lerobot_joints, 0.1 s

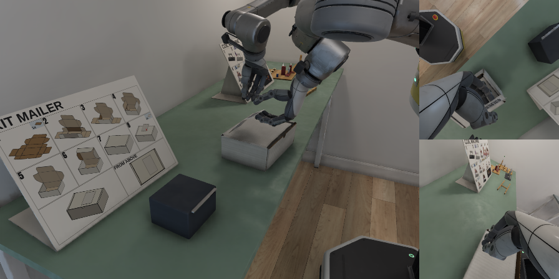R joints 107 23 -102 70 -76 94 -10, 622 8 954, 20 16 -97, -25 -95 -21, 0, tips 18 46 134, 25 55 135, 6 53 134, -11 55 131. L joints 94 66 -90 132 -121 64 83, 547 156 968, 92 -22 -31, 30 -7 95, 24, tips 15 -30 134, 25 -71 135, 6 -71 136, -11 -71 131. Torso joints 659. Base. Camera 405 978 1282, 30 -84 -45, -94 -33 0
{"right_j1.pos": 106.9, "right_j2.pos": 23.2, "right_j3.pos": -101.7, "right_j4.pos": 69.7, "right_j5.pos": -76.0, "right_j6.pos": 94.2, "right_j7.pos": -9.9, "right_grip.pos": 0, "right_thumb_x.pos": 17.9, "right_thumb_y.pos": 46.4, "right_thumb_z.pos": 133.6, "right_index_x.pos": 24.7, "right_index_y.pos": 55.3, "right_index_z.pos": 135.5, "right_middle_x.pos": 6.4, "right_middle_y.pos": 52.9, "right_middle_z.pos": 134.3, "right_ring_x.pos": -11.1, "right_ring_y.pos": 55.2, "right_ring_z.pos": 131.2, "left_j1.pos": 94.1, "left_j2.pos": 66.1, "left_j3.pos": -90.4, "left_j4.pos": 132.3, "left_j5.pos": -120.8, "left_j6.pos": 64.5, "left_j7.pos": 83.2, "left_grip.pos": 23, "left_thumb_x.pos": 15.2, "left_thumb_y.pos": -30.3, "left_thumb_z.pos": 134.3, "left_index_x.pos": 25.0, "left_index_y.pos": -70.8, "left_index_z.pos": 135.1, "left_middle_x.pos": 6.3, "left_middle_y.pos": -70.7, "left_middle_z.pos": 135.7, "left_ring_x.pos": -11.3, "left_ring_y.pos": -71.2, "left_ring_z.pos": 131.4, "t1.pos": 659.4, "forward.pos": 0.0, "left.pos": 0.0, "turn_left.pos": 0.0}

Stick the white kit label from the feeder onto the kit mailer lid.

{"right_j1.pos": 107.7, "right_j2.pos": 22.9, "right_j3.pos": -102.8, "right_j4.pos": 69.7, "right_j5.pos": -74.9, "right_j6.pos": 93.5, "right_j7.pos": -10.0, "right_grip.pos": 0, "right_thumb_x.pos": 18.9, "right_thumb_y.pos": 58.3, "right_thumb_z.pos": 129.4, "right_index_x.pos": 22.8, "right_index_y.pos": 47.1, "right_index_z.pos": 132.2, "right_middle_x.pos": 6.2, "right_middle_y.pos": 51.5, "right_middle_z.pos": 133.4, "right_ring_x.pos": -11.1, "right_ring_y.pos": 55.7, "right_ring_z.pos": 131.3, "left_j1.pos": 93.7, "left_j2.pos": 58.0, "left_j3.pos": -89.0, "left_j4.pos": 133.7, "left_j5.pos": -125.7, "left_j6.pos": 70.5, "left_j7.pos": 92.1, "left_grip.pos": 23, "left_thumb_x.pos": 15.6, "left_thumb_y.pos": -29.7, "left_thumb_z.pos": 134.5, "left_index_x.pos": 25.0, "left_index_y.pos": -70.7, "left_index_z.pos": 135.1, "left_middle_x.pos": 6.7, "left_middle_y.pos": -70.2, "left_middle_z.pos": 135.5, "left_ring_x.pos": -11.2, "left_ring_y.pos": -70.6, "left_ring_z.pos": 131.4, "t1.pos": 659.6, "forward.pos": -0.1, "left.pos": 0.0, "turn_left.pos": 0.0}
